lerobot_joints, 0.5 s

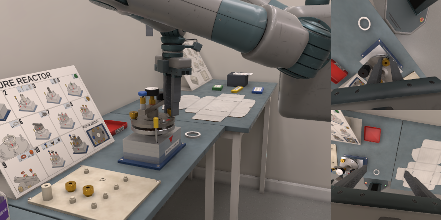R joints 122 25 -95 87 -62 100 -117, 591 -109 368, 0 0 -100, 0 -100 0, 128. L joints 114 33 -109 132 -79 75 153, 437 128 140, 2 2 -100, -86 52 -1, 24. Torso joints 630. Base. Camera 42 1028 414, 40 -88 -27, -91 -41 -2
{"right_j1.pos": 121.8, "right_j2.pos": 24.9, "right_j3.pos": -94.8, "right_j4.pos": 87.1, "right_j5.pos": -61.6, "right_j6.pos": 100.0, "right_j7.pos": -116.5, "right_grip.pos": 100, "left_j1.pos": 114.4, "left_j2.pos": 33.0, "left_j3.pos": -108.6, "left_j4.pos": 132.4, "left_j5.pos": -79.3, "left_j6.pos": 74.7, "left_j7.pos": 153.4, "left_grip.pos": 19, "t1.pos": 630.2, "forward.pos": 0.0, "left.pos": 0.0, "turn_left.pos": 0.0}

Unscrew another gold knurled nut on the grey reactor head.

{"right_j1.pos": 121.8, "right_j2.pos": 24.9, "right_j3.pos": -94.8, "right_j4.pos": 87.1, "right_j5.pos": -61.6, "right_j6.pos": 100.0, "right_j7.pos": -116.5, "right_grip.pos": 100, "left_j1.pos": 113.3, "left_j2.pos": 33.6, "left_j3.pos": -107.2, "left_j4.pos": 132.5, "left_j5.pos": -79.7, "left_j6.pos": 75.6, "left_j7.pos": 136.7, "left_grip.pos": 27, "t1.pos": 630.3, "forward.pos": 0.0, "left.pos": 0.0, "turn_left.pos": 0.0}
